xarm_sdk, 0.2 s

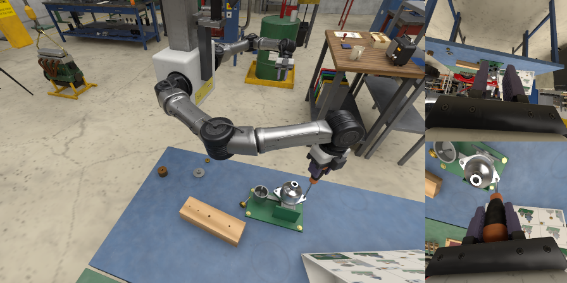R 663 -339 278, -1 1 -100, 74 67 0, 29. L 434 311 258, 9 -57 -82, 99 17 -1, 26. Base. Camera 526 -836 787, -31 65 -69, 91 41 -2
right.set_servo_cartesian([662.5, -339.1, 277.8, 180.0, -0.5, 132.4])
right.set_gripper_position(261)
left.set_servo_cartesian([433.8, 311.3, 257.5, -179.5, 35.2, 100.2])
left.set_gripper_position(235)
base.move(0.0, 0.0, 0.0)

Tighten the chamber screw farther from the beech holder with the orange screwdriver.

right.set_servo_cartesian([662.5, -339.0, 273.8, 180.2, -0.1, 104.4])
right.set_gripper_position(0)
left.set_servo_cartesian([433.3, 311.4, 257.4, -179.4, 35.3, 100.3])
